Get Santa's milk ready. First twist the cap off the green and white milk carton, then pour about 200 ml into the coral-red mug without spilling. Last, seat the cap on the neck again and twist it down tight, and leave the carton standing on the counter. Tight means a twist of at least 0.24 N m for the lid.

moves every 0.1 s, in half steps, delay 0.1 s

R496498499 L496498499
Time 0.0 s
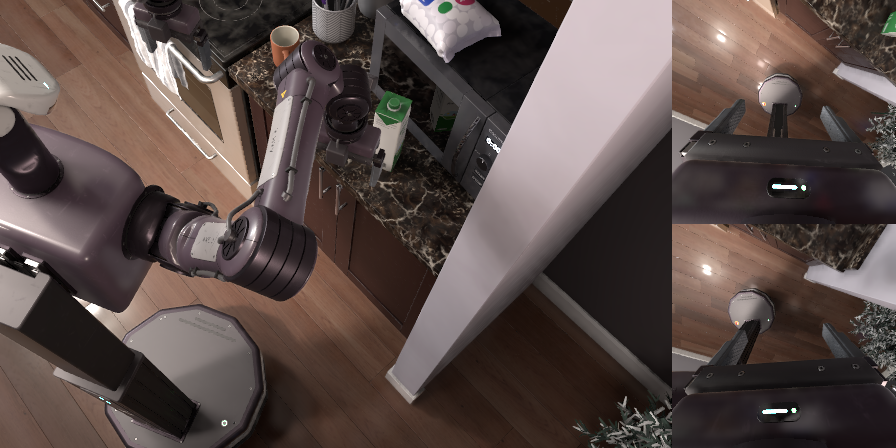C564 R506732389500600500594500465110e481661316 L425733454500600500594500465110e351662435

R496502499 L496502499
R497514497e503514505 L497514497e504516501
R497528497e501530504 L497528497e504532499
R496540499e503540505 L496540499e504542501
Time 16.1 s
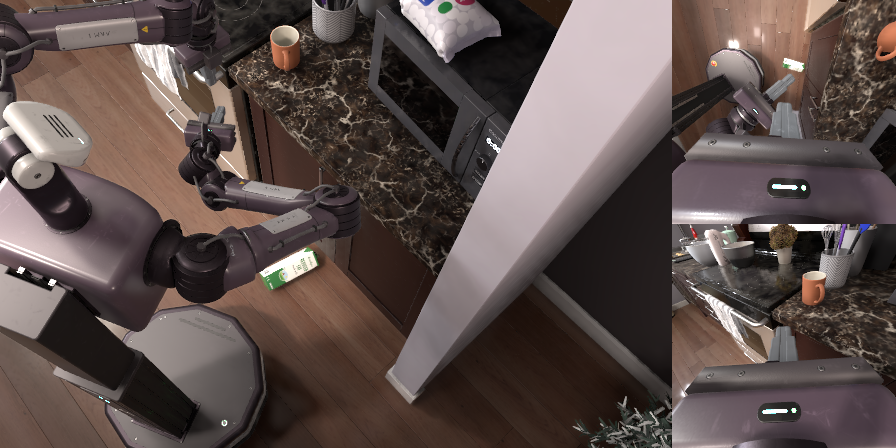C564 R434801474511531594599500488000e504767387 L434767468499600500575500566000e364687421

Re505464505
Re505466505
Re503468505
Re501472504
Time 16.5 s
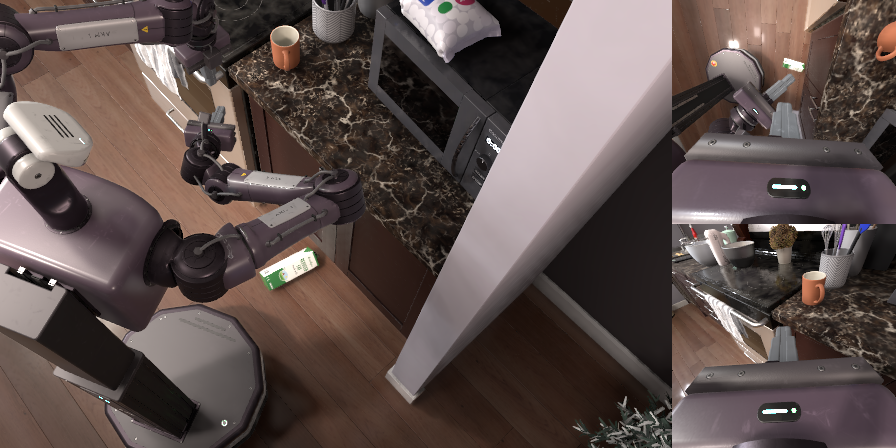C564 R434801474512531594599500488000e505757389 L434767468499600500575500566000e364688421

Re501476504
Re499476504
R497502497500500500540e495480505 L496500499501500498540
R499504498498502501540e501500498 L496496499501500498540
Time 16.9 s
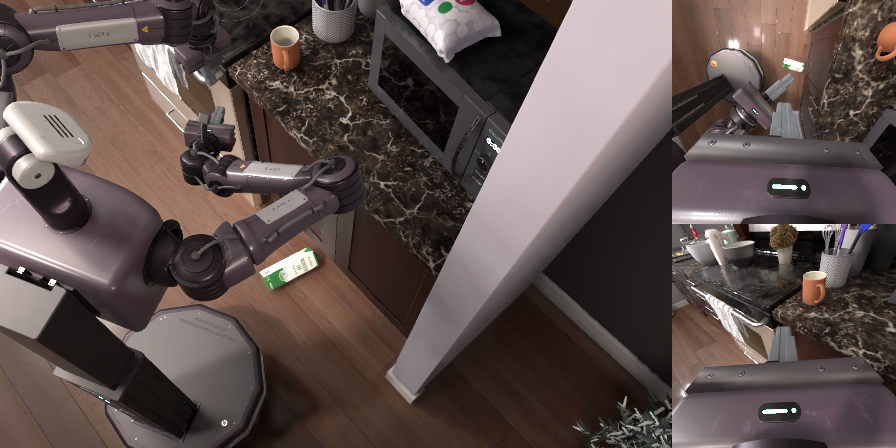C564 R434801474511531594599500488000e504749391 L434767468499600500575500566000e364688421

R501510496495502505540e510528486 L496492499500500500540e506508508
R506522493489504509540 L496484499500500500539e506508508
R511536489483508516540 L498478499e506504502
R516546488478510519540e511626439 L498474499
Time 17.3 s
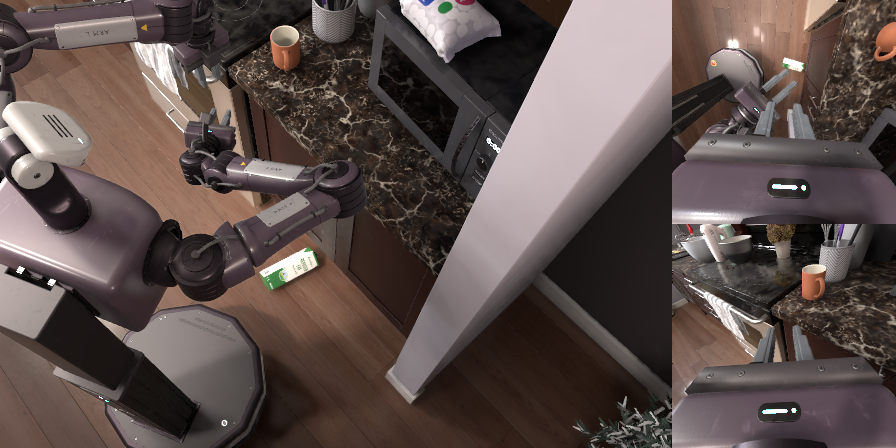C564 R434803473512536593599503486032e506754388 L433766468500600500575500566032e364688422

R518550486476512520540e494624440 L496472499
R518552486473512522540e477620446 L494478500
R516552486473512524535e461612454 L494486500
R516554486473512524500e449602465 L496492501
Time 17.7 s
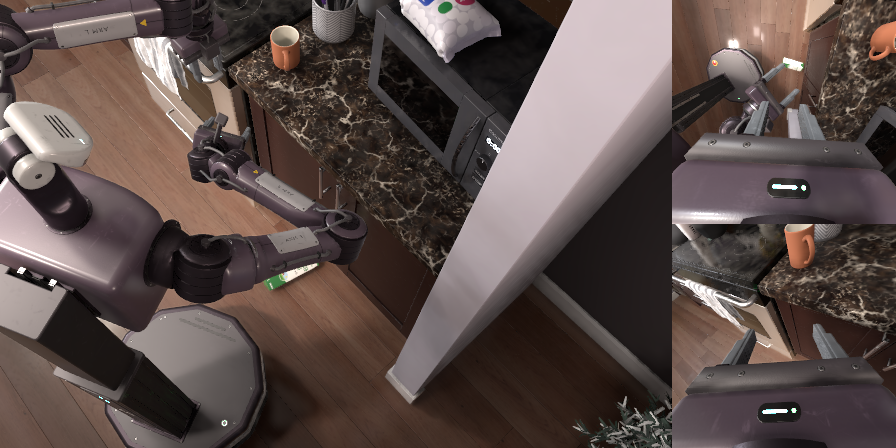C564 R439814471512554583596515476090e505781375 L433760468500600500575500566043e364687420

R517554484473512522500e446584477 L496496499
R519554484473512522500e447564488
R517552484473512522500e451548499
R515550483471512521500e458534509
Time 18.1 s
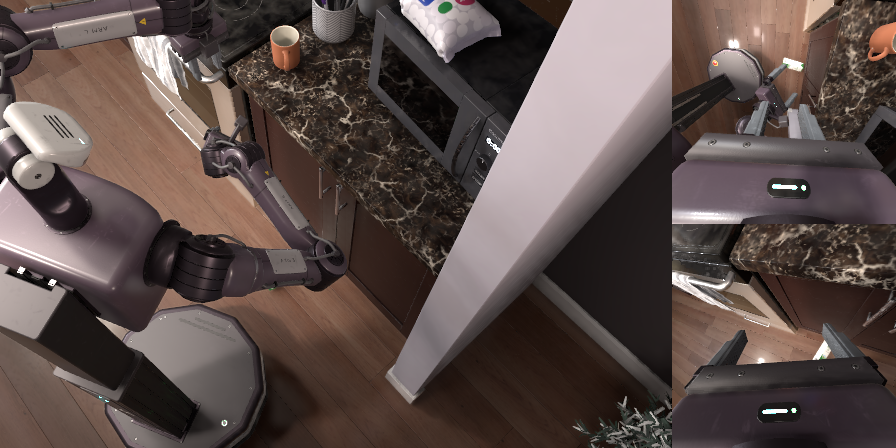C564 R443827468508572569589526463110e495800369 L433760468500600500575500566043e364687419

R513550483471512521500
R512550485473512522500e489502516
R513552483473512522500e512484518
R515548483473512522500e524472519
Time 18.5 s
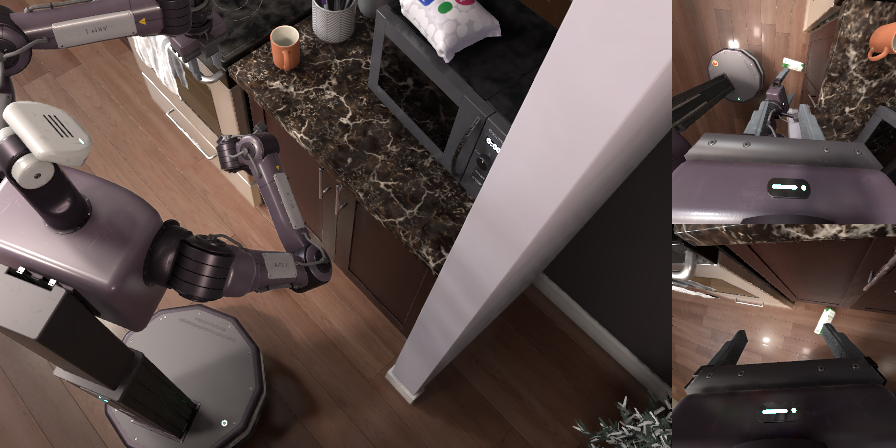C564 R446839464499585552580532449110e488805371 L433760468500600500575500566043e364687419

R515548483473512522500e524468517
R515548483473512522500e522468517
R513548483473512522500e520470518
R512546485473512524500e516472519
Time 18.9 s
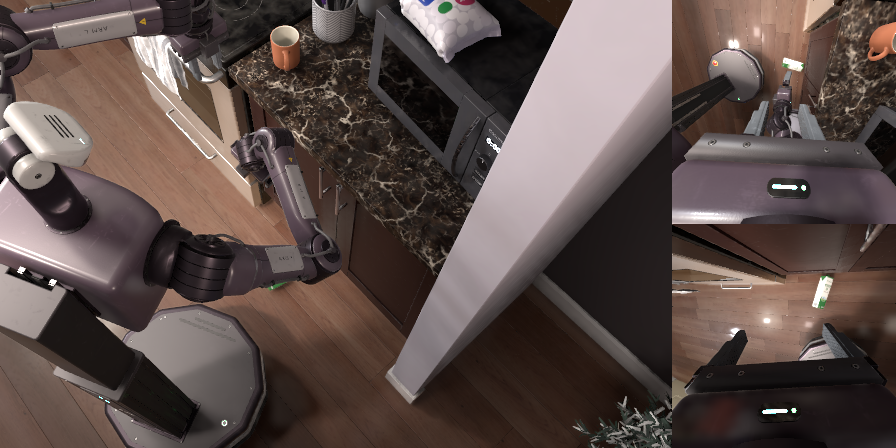C564 R450850461488593534569533435110e494798374 L433760468500600500575500566043e364687419

R512546485473512524500e511472520
R512542485475512522500e503482519
R511538484478510519500e497490520
R508530488482508514500e497492520
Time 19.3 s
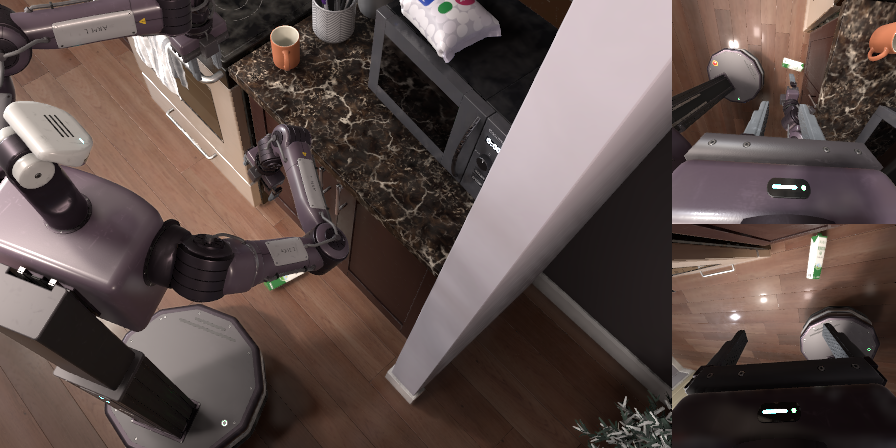C564 R453861458474595517556529423110e497793377 L433760468500600500575500566043e364687419

R504520493487504509500e497490518
R501508496495502505500
R499500498
hold
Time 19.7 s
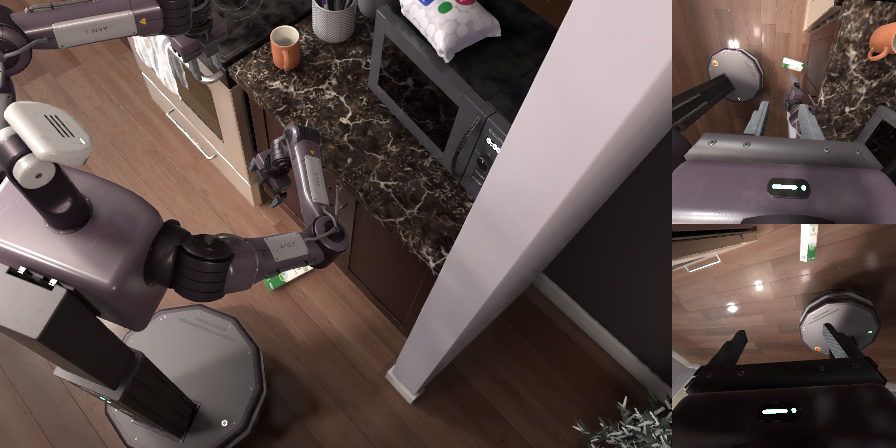C564 R455866456467594509551526418110e496791380 L433760468500600500575500566043e364687419

R499498498500500500500
hold
hold
R498502499 L496502499
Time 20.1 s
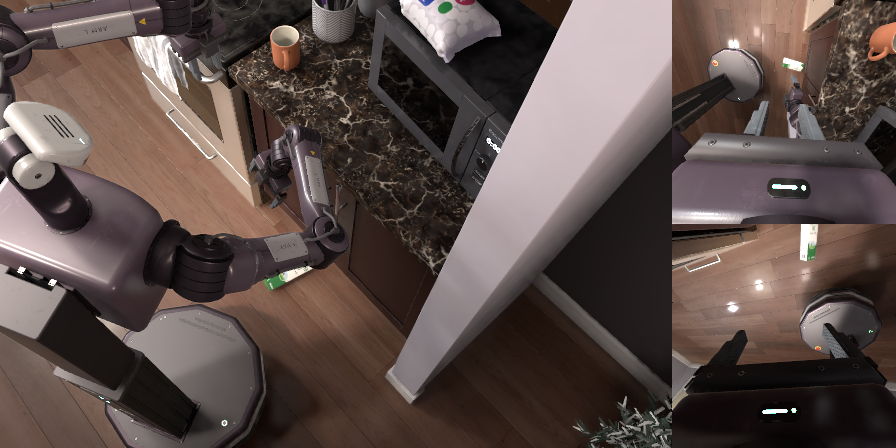C564 R455866456466594509551526418110e496792379 L433760468500600500575500566043e364687419

R496506499e496506505 L496506499e507512504
R497512497e498514506 L497512497e508520502
R499518498e498522506 L497520497e508528502
R498526499e496528505 L497526497e508532502
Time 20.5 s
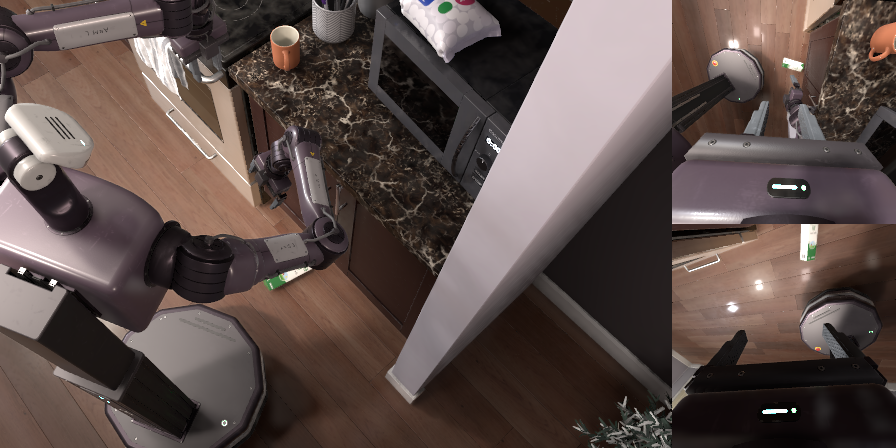C564 R455868456466594509551526418110e496793379 L433761468500600500575500566043e364688419

R498532499e496534505 L496534499e508538502
R498540499e496538505 L496540499e505544504
R499544498e496542505 L496544499e505546505
R499550498e495544505 L496550499e504546507
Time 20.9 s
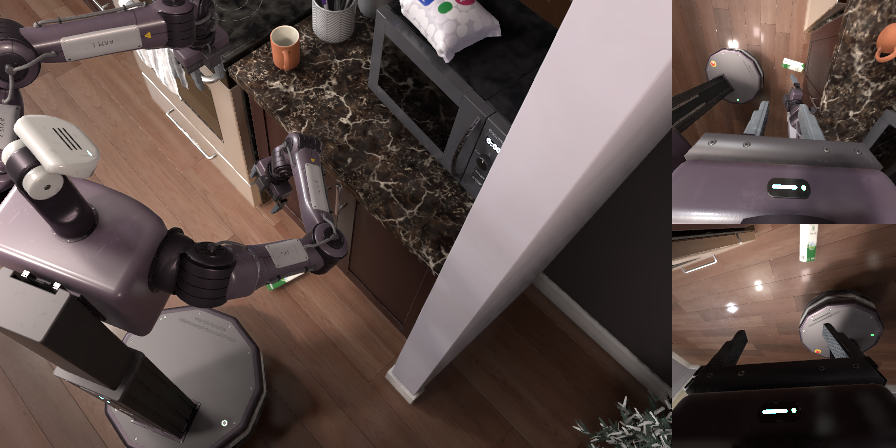C564 R455875456466594509551526418110e496801380 L433769468500600500575500566043e364696419

R498544499e496542505 L497544497e507546506
R498540499e496540505 L499540498e507546504
R498536499e499540504 L498538499e506544502
R499538498e499540504 L496540499e506544502
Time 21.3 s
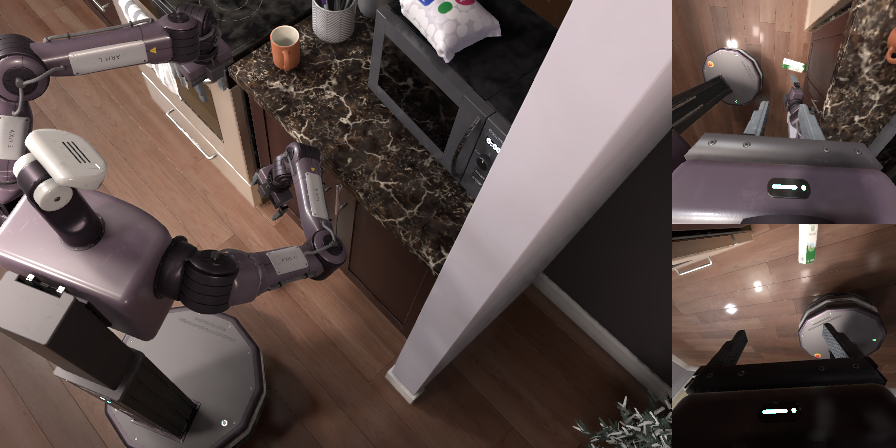C564 R455886456466594509551526418110e496810380 L433779468500600500575500566043e364705420

R499538498e497540503 L496538499e506544502
R498538499e496540505 L496540499e505544504
R496538499e496540505 L496538499e505544504
R498538499e496540505 L497540497e505544504
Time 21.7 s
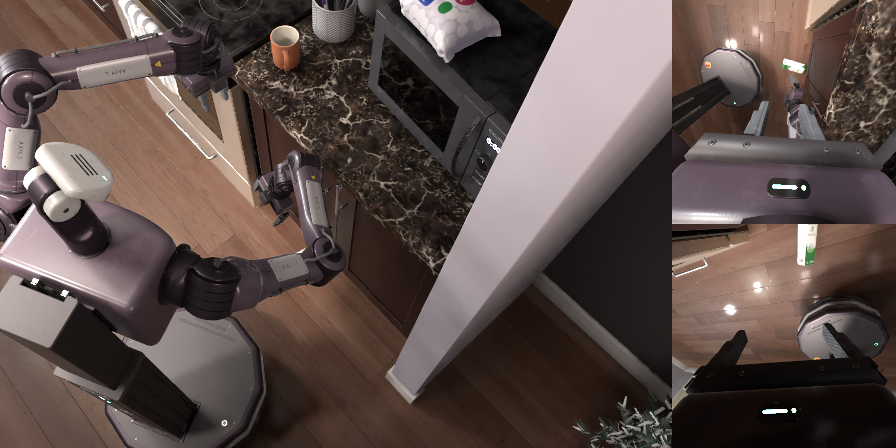C564 R455895456466594509551526418110e496819380 L433789468500600500575500566043e364714420

R499538498e497540503 L497538497e506544502
R499536498e499540504 L497536497e506544502
R498538499e498540506 L498538499e508544502
R498538499e496540505 L498540499e508544502
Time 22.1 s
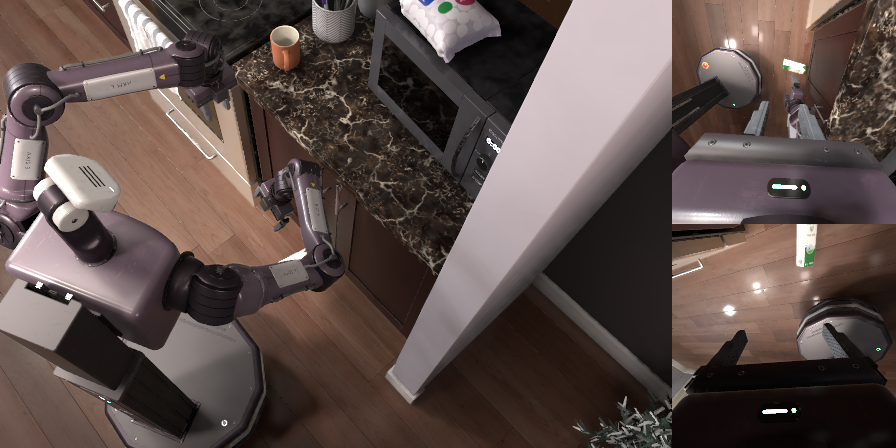C564 R455904456466594509551526418110e496828379 L433797468500600500575500566043e364723420

R498538499e497540503 L496538499e505544504
R498536499e499538504 L496536499e505544504
R499540498e499540504 L497540497e505544504
R499540498e497540503 L497540497e506544502
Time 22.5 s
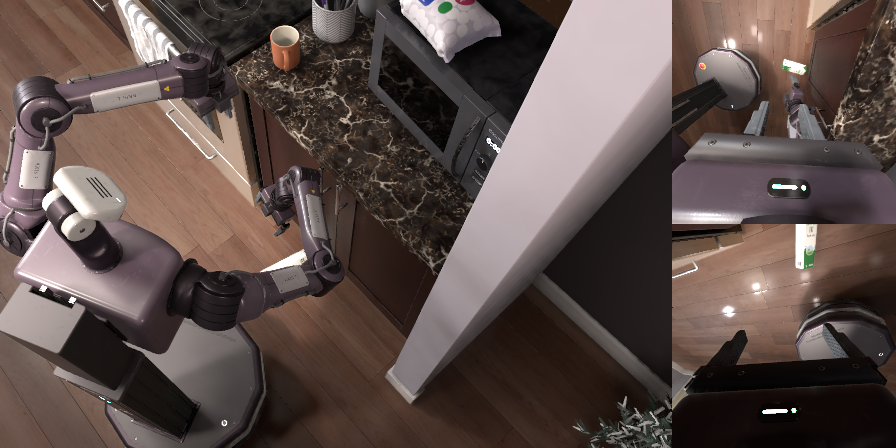C564 R455912456466594509551526418110e496837380 L433806468500600500575500566043e364732420

R499538498e497540503 L498538499e506544502
R498538499e496540505 L498540499e505544504
R498538499e496540505 L496540499e505544504
R498536499e499538504 L496536499e506544502
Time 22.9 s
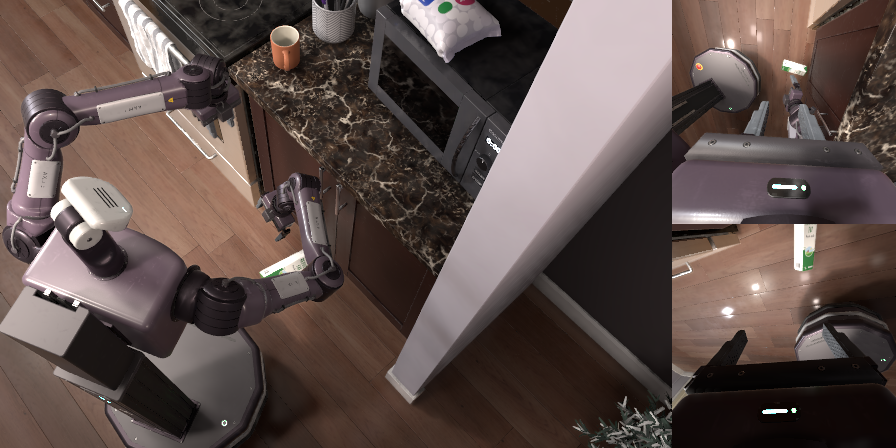C564 R455922456466594509551526418110e496846380 L433815468500600500575500566043e364741420

R498536499e499540504 L496536499e506544502
R499540498e497542503 L497540497e506544502
R499540498e497542503 L499540498e505544504
R498538499e496540505 L498538499e505544504
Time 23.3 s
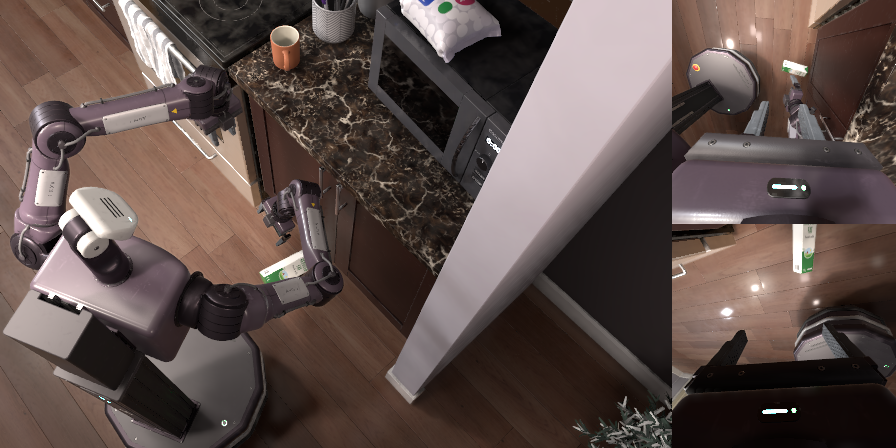C564 R455931456466594509551526418110e496855380 L433824468500600500575500566043e364750420

R498536499e498538506 L498538499e506544502
R498538499e499540504 L496540499e506544502
R500540500e497542503 L497542497e505544504
R500540500e497540503 L497540497e505544504
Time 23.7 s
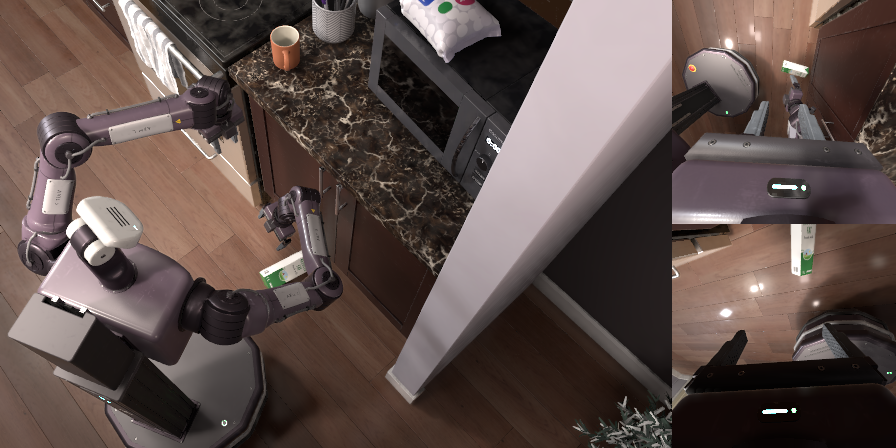C564 R455939456466594509551526418110e496864380 L433833468500600500575500566043e364759420

R499538498e499540504 L498538499e506544502
R499538498e499540504 L498538499e506544502
R498538499e497540503 L496538499e506544502
R498532499e499540504 L497534497e506542500
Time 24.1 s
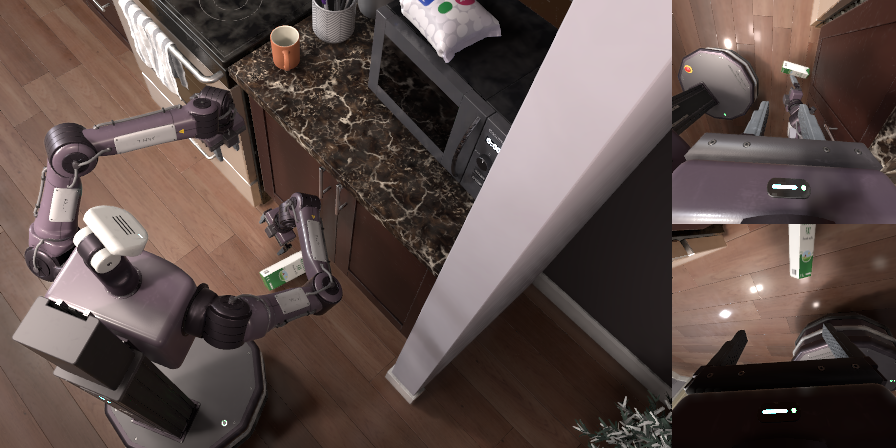C564 R455949456466594509551526418110e496873380 L433842468500600500575500566043e364768420

R498526499e501538504 L499526498e507542498
R500520500e499526504 L498518499e506532500
R501512498e497514503 L496512499e506518502
L496506499e503508503
